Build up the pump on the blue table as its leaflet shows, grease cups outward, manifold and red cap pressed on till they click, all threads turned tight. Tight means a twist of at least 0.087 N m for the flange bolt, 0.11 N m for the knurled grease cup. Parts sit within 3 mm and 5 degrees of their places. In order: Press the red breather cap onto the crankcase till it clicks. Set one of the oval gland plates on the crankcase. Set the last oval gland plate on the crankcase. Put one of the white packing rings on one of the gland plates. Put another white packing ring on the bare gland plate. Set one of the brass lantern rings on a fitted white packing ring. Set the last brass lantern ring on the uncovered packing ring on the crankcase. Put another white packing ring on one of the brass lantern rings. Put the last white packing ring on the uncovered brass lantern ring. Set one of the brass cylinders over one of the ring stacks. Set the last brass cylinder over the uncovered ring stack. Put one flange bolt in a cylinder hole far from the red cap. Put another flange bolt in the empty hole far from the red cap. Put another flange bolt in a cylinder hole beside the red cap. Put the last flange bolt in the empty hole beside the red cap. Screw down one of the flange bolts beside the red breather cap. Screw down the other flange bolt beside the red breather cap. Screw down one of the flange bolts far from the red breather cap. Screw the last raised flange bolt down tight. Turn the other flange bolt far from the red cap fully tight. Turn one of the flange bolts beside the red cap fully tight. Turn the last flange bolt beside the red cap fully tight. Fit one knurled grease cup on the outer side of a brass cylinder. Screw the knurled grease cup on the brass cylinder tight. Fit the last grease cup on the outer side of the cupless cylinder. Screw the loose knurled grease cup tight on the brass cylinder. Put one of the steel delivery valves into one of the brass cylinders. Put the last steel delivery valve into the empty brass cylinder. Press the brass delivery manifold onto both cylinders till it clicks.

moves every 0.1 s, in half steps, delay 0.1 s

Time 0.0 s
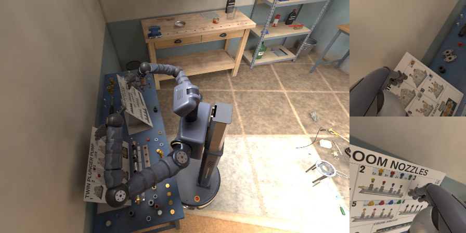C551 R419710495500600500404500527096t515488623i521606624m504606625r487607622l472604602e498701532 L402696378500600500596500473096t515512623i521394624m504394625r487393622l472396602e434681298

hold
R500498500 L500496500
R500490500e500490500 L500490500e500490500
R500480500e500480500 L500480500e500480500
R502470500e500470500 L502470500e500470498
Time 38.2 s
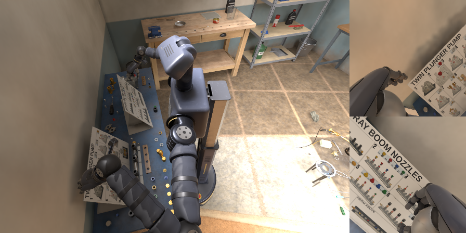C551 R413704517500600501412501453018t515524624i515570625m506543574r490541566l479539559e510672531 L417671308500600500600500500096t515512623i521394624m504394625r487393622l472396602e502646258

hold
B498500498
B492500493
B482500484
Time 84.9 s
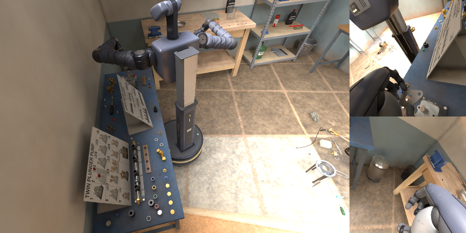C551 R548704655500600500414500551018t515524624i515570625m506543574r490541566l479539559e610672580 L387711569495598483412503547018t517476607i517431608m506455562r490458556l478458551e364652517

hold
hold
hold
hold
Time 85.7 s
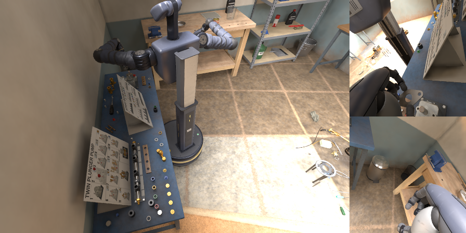C551 R547704656501600500414500551018t515524624i515570625m506543574r490541566l479539559e610672580 L386716569492598485422503563018t517476607i517431608m506455562r490458556l478458551e365654520

L504546497500560500500e516498540
L504544497500556500500e516494536
L502538498500548500500e514504530
L502536498500538500500e510506516
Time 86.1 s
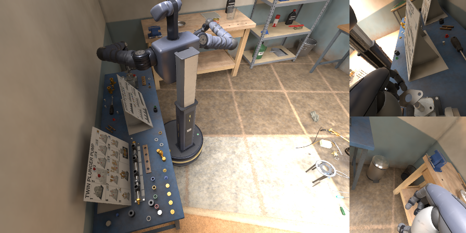C551 R548704656501600500414500551018t515524624i515570625m506543574r490541566l479539559e610672580 L387725569487598489453504588018t517476607i517431608m506455562r490458556l478458551e368654527

L500534498500522500500
L500526500500510502500
L500514500
hold
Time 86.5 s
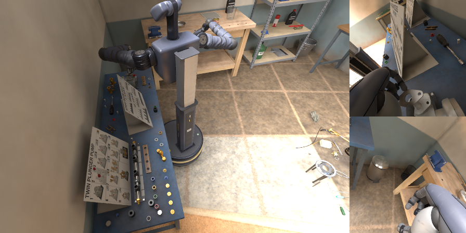C551 R547704656501600500414500551018t515524624i515570625m506543574r490541566l479539559e610672580 L387731569485598490463503593018t517476607i517431608m506455562r490458556l478458551e370656529

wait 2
L500502500
L498506500500504500500
L498510502
L500512502498504498500
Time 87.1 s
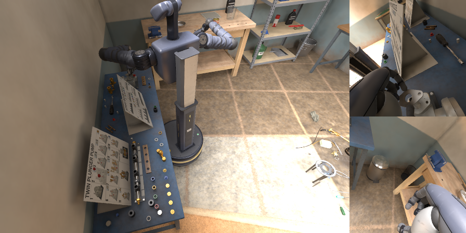C551 R547704656501600500414500551018t515524624i515570625m506543574r490541566l479539559e610672580 L386732569484598491465503594018t517476607i517431608m506455562r490458556l478458551e370657530

L500512500
L500510500500502500500
L500510500
L500510500
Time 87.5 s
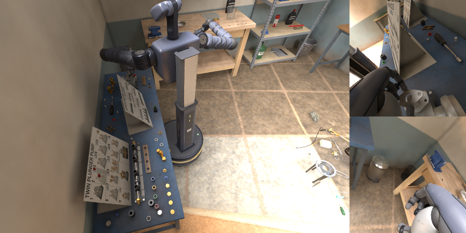C551 R547704656501600500414500551018t515524624i515570625m506543574r490541566l479539559e610672580 L387734569485598490466504594018t517476607i517431608m506455562r490458556l478458551e371658530

L500510500
L500510500
L500510500t499496499i501507497r500499499l500500499
L500510500
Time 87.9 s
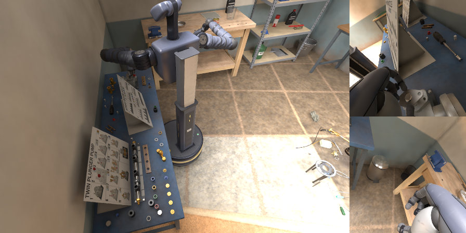C551 R547704656501600500414500551018t515524624i515570625m506543574r490541566l479539559e610672580 L386737569485598490466504594018t517476607i517431608m506455562r490458556l478458551e371660531

L500510500
L500510500
L500510500
L500510500
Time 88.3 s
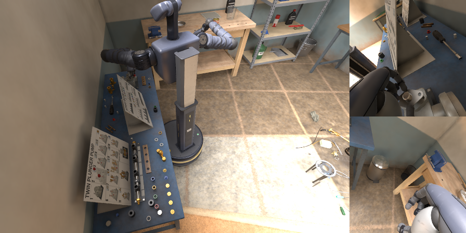C551 R547704656501600500414500551018t515524624i515570625m506543574r490541566l479539559e610672580 L386739569485598490466504594018t517476607i517432608m506455562r490457555l478458551e371661531

L500510500
L500512500
L502512500
L502510500
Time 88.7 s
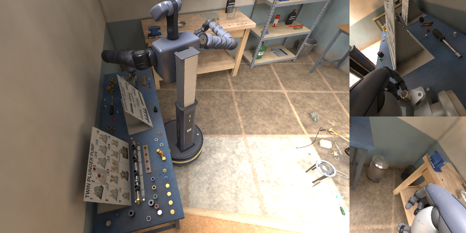C551 R547704656501600500414500551018t515524624i515570625m506543574r490541566l479539559e610672580 L386741569485598490466504594018t516476607i517432608m506455562r490457555l478458551e372662531

L500510500
L500510500
L500508500
hold
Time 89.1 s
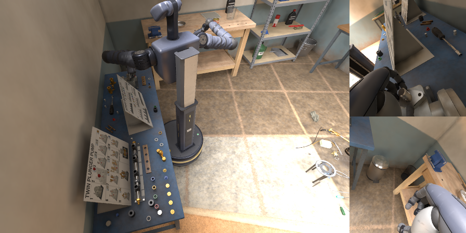C551 R547704656501600500414500551018t515524624i515570625m506543574r490541566l479539559e610672580 L386743569485598490466504594018t517476607i517432608m506455562r490457555l478458551e372663532

hold
hold
L500500500500494500500
L500500500500490500500
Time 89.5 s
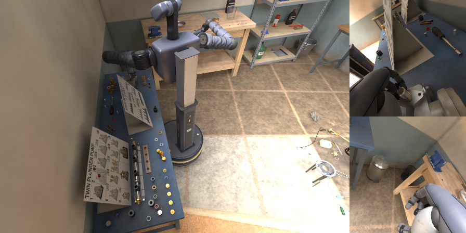C551 R547704656501600500414500551018t515524624i515570625m506543574r490541566l479539559e610672580 L386744569485598490466504594018t517476607i517432608m506455562r490457555l478458551e372664531

hold
hold
Lt500496498i501504499
Lt500499500i500501500
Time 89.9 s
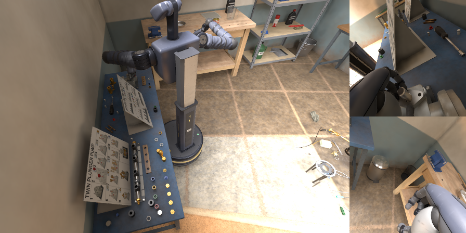C551 R547704656501600500414500551018t515524624i515570625m506543574r490541566l479539559e610672580 L386744569485598490462504593018t517477607i517432608m506455562r490457555l478458551e372664531

Lt500501500i500499500
Lt500503500i500498500
Lt499504500i499496499
Li499496500m500501503r500502502l500501502
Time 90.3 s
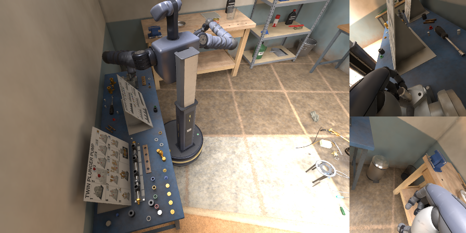C551 R547704656501600500414500551018t515524624i515570625m506543574r490541566l479539559e610672580 L386744569485598490462504593020t517478607i517430608m506455562r490457555l478458551e372664531

Lt500501500i499497500m500501506r500501503l500501503
Lm500500507r500502507l501502506
L500496500t501499499m500500506l501500504
L500482500m500500506r500501503l500500502
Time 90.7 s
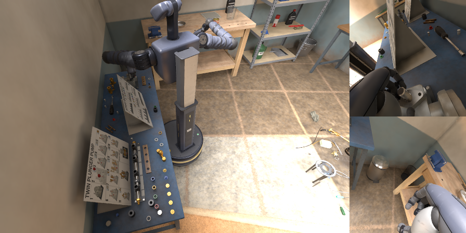C551 R547704656501600500414500551018t515524624i515570625m506543574r490541566l479539559e610672580 L386744569485598490462504593024t516480607i516427608m506456569r490459561l478460555e372664531

L500464500r500500502l500500502
L500454500r500500502e491468494
L500454500
L500462500r500500502l500500502
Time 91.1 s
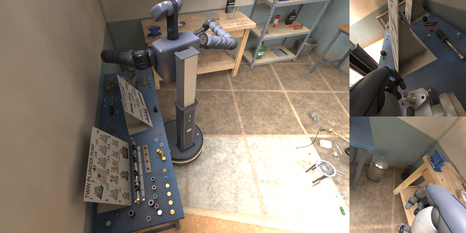C551 R547704656501600500414500551018t515524624i515570625m506543574r490541566l479539559e610672580 L386736569485598490462504593023t517479606i516427608m506456574r490460564l478460558e371658530

L500474500r500500502
L500486500l501500501
Ll501501501
hold
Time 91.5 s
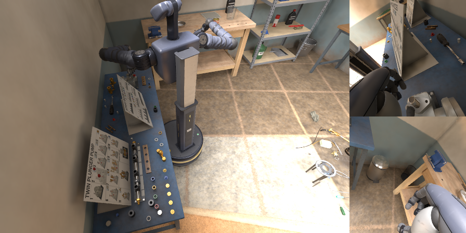C551 R547704656501600500414500551018t515524624i515570625m506543574r490541566l479539559e610672580 L387731569485598490462504593023t517479606i516427608m506456574r490460566l479461560e370657529

hold
Rt500498501i499502501
Rt500491502i499511502
Rt500479502i499523501
Rt500471499i500528499
Rt501473497i501524497
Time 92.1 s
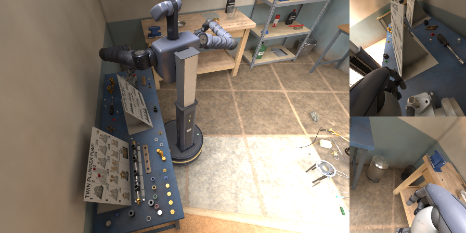C551 R547704656501600500414500551048t515505626i514593627m506543574r490541566l479539559e610672580 L387731569485598490462504593023t517479606i516427608m506456574r490460566l479461560e370657529

Rt500483497
hold
hold
hold
R508496498500506500500t500505501i499495501 L500478500500498500500
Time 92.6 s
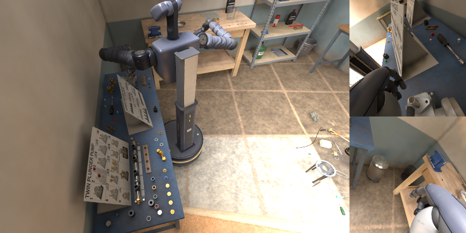C551 R547704656501600500414500551071t515488623i515605624m506543574r490541566l479539559e610672580 L387731569485598490462504593023t517479606i516427608m506456574r490460566l479461560e370657529

R516494497500514500500t500514502i499485502 L503454504500492500500e495466497
R525494493498522502500t500515500i500484498 L510434510502470498500e493454493
R531496492498528502500t500513496i500487494 L518424519505448495500e489456488
R537498490498534502500t500510490i501488484e503526465 L523422524505434495500
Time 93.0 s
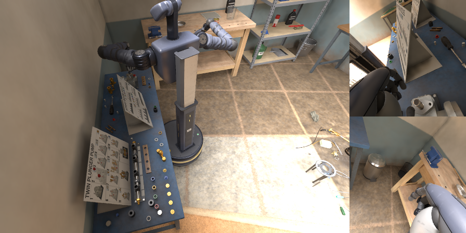C551 R551703655499600500421500561049t515502624i515589624m506543574r490541566l479539559e610677576 L388721571488599489449504586023t517479606i516427608m506456574r490460566l479461560e368649528

R541498490498538500500t501512484i501489485 L524422528505428495500
R544498487498540500500t501509486i501490489 L524426528507426496500
R546500484498542502500t501511491i501491496 L526430525507426496500
R546498484498542502500t500502497i500499499 L526428525508426498500
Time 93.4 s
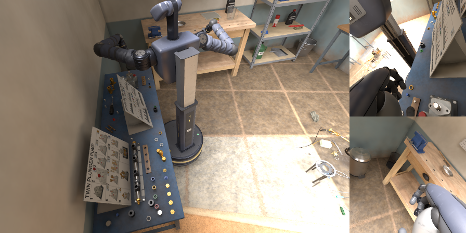C551 R560703652498600499441500581028t516516608i516575608m506543574r490541566l479539559e610682567 L394705577496599489413502549023t517479606i516427608m506456574r490460566l479461560e365644521

R542500485498540502500t500506498i500496499m500500498r500500498l500500499 L526428525508426498500
R538500488500536502500t500503500i500498501m500500501r500499500l501500500 L528430525510426500500
R534500489500532502500i500497501m500500501 L526432525508430500500
R528500488498526500500t501502500m500500501r500500501l500500501 L523440522506438501500
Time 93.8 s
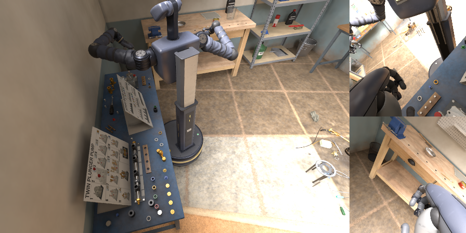C551 R569703649495600500466499594020t516522606i517571608m506543574r490540565l479539559e609687560 L400690582501600495400501497023t517479606i516427608m506456574r490460566l479461560e362639510

R523500491498522500500t500500499i500498499 L520448518507446503500
R519500492500518500500t500503499i501495498m500500498r500500498l500501499 L518458517507456503500
R517500494500516500500t500501500i500501500m500501500r501500500l501500500 L513466514504464501500e500476480
R513500495500512500500i500502501m500500501r500500501 L510476508502474500500
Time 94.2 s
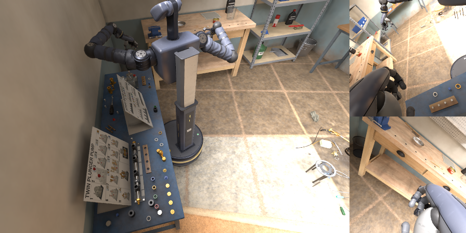C551 R574703647494600500481499598017t516524606i517567607m506543573r490540565l478539559e609689557 L404679586500600499408500461023t517479606i516427608m506456574r490460566l479461560e361634504

R509500496500510500500m500500501r500500501l500500501 L505482505502482500500
L503492504
R502500500
L500500500500500502500
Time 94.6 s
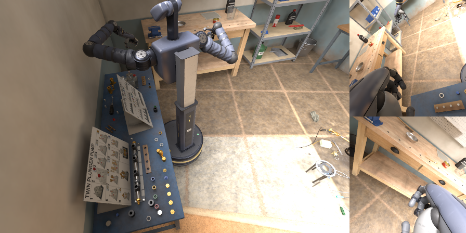C551 R575703647494600500487499599018t517524606i517570608m506544574r490540566l479539560e609689556 L405676588501600500413501451023t517479606i516427608m506456574r490460566l479461560e361632503

R500500500
L500500500500500500500
hold
B499500503
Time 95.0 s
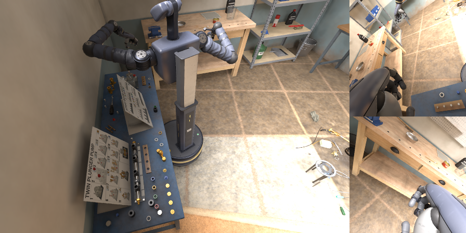C551 R576703647494600500487499599018t517524606i517570608m506544574r490540566l479539560e609689556 L405676588500600500413500451023t517479606i516427608m506456574r490460566l479461560e361632503

B497500510
B494500518
B492500525
L499498494 B490500531
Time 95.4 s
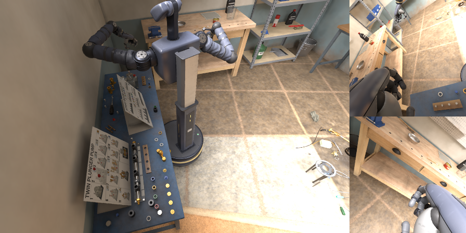C551 R571703648494600500483499599018t517524606i517570608m506544574r490540566l479539560e607689559 L403676583500600500415500448023t517479606i516427608m506456574r490460566l479461560e363632495

R498498498 B488500538
R498500500 B485499544
B483499551
R500500498 B481499556
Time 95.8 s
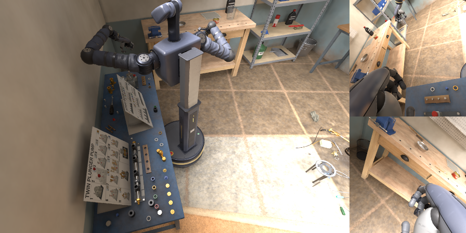C551 R557703651494600499472499596018t517524606i517570608m506544574r490540566l479539560e603689567 L397676566500600500422500438023t517479606i516427608m506456574r490460566l479461560e368632472

R500498498 B480499560
L502500498 B478499565
R500500500 B477498570
B475498575
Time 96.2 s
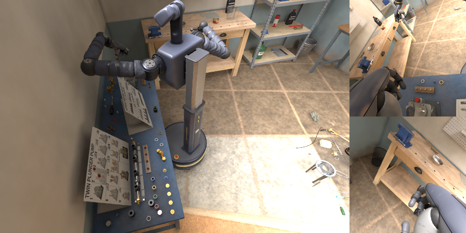C551 R534703652495600498455499589018t517524606i517570608m506544574r490540566l479539560e594689579 L393676539500600500434500425023t517479606i516427608m506456574r490460566l479461560e382632440

B474498578
B473498579
R500500500 B473498582
L500500500 B472498584
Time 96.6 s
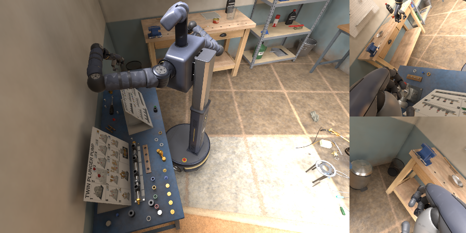C551 R505703647495600497435499576018t517524606i517570608m506544574r490540566l479539560e581689590 L394676504500600500454500411023t517479606i516427608m506456574r490460566l479461560e408632406

B471498586
B471497586
B472497586
L502498500 B472497584
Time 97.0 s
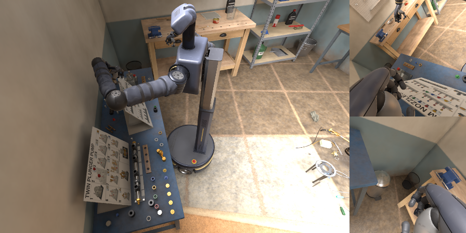C551 R475703634496600496418499557018t517524606i517570608m506544574r490540566l479539560e563689599 L405676468500600500478500402023t517479606i516427608m506456574r490460566l479461560e444633376

B472498581
B472498580
R502500502 B473498580
B475498578
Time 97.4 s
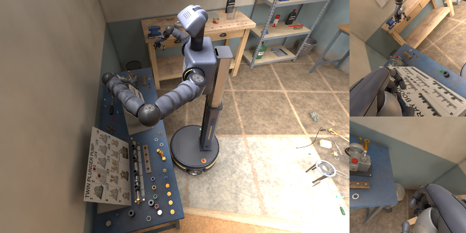C551 R452703616497600495407499536018t517524606i517570608m506544574r490540566l479539560e546689602 L424676437500600500502500400023t517479606i516427608m506456574r490460566l479461560e483632357

B476498573
B477498568
B478498564
B480498559
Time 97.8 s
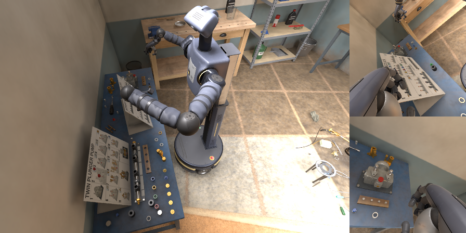C551 R435703594498600495401499515018t517524606i517570608m506544574r490540566l479539560e531689602 L446676414500600500523500403023t517479606i516427608m506456574r490460566l479461560e520632349

R500500502 B482498553
R500500502 B484499547
B486499542
L496500503 B489499536
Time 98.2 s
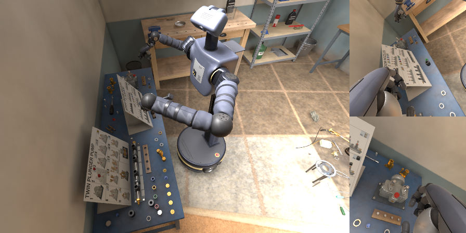C551 R427703578499600495400499499018t517524606i517570608m506544574r490540566l479539560e520689600 L465676401500600500538500408023t517479606i516427608m506456574r490460566l479461560e547632348

B491499530
B493499523
R500500502 B495499516
L498500500 B497499509
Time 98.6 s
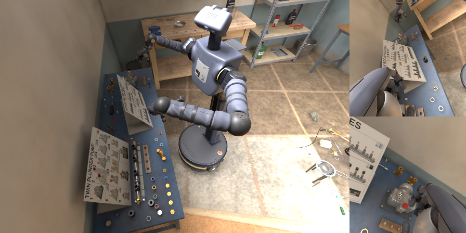C551 R423703569499600495400499491018t517524606i517570608m506544574r490540566l479539560e515689598 L475676396500600500546500411023t517479606i516427608m506456574r490460566l479461560e559632349

hold
hold
hold
R500500500
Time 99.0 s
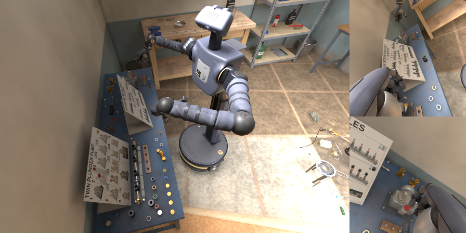C551 R423703568500600494400499490018t517524606i517570608m506544574r490540566l479539560e515689598 L476676395500600500546500411023t517479606i516427608m506456574r490460566l479461560e560632349

hold
hold
hold
hold
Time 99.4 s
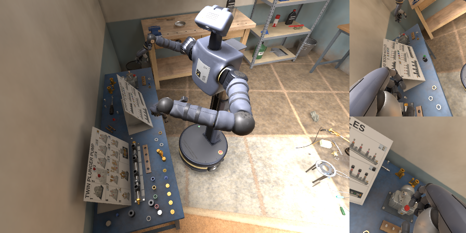C551 R423703568499600494400499490018t517524606i517570608m506544574r490540566l479539560e515689598 L476676395500600500546500411023t517479606i516427608m506456574r490460566l479461560e560632349

R502512508500506500500 L515500483500492500500 B500500500
R506526519498512500500 L531500463500480500500
R510546531498520500500 L555500438500468500500
R512564538498526500500 L571500420500458500500
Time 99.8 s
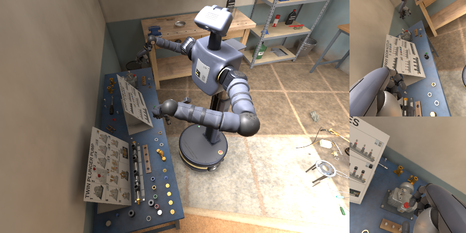C551 R424709572499600494400499499018t517524606i517570608m506544574r490540566l479539560e519692596 L482676388500600500558500418023t517479606i516427608m506456574r490460566l479461560e570634347

R514580546496530501500 L581498408500452500500e623522501
R514588550496532501500 L584498403500450500500e623524511
R513592552498534502500 L586500401500448500500e619530520
R512592551498534502500 L586500401500448498500
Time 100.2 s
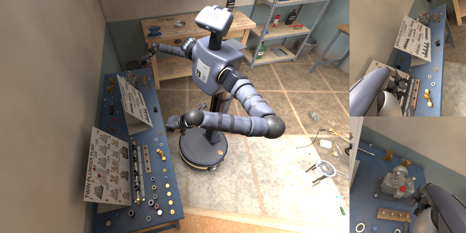C551 R426727582497600491402499522018t517524606i517570608m506544574r490540566l479539560e529700590 L500676367499600500583501445023t517479606i516427608m506456574r490460566l479461560e597640349

R512586547498532502500 L584500401500448498500
R511580543498530502500 L581500406500450500500
R508572539498526502500 L572500416500456500500
R509562533498522500500 L562500426500462498500
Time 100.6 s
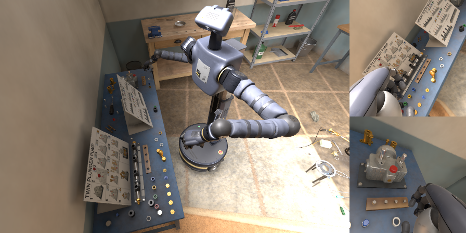C551 R429744591493599491410498543018t517524606i517570608m506544574r490540566l479539560e534707582 L517676348499600501598501478023t517479606i516427608m506456574r490460566l479461560e615647356

R505552525498516500500 L551500439500468498500
R504544520500512500500 L541500451500474498500
R502532512500508502500 L529500463498482498500
R501524504 L519500476498488498500
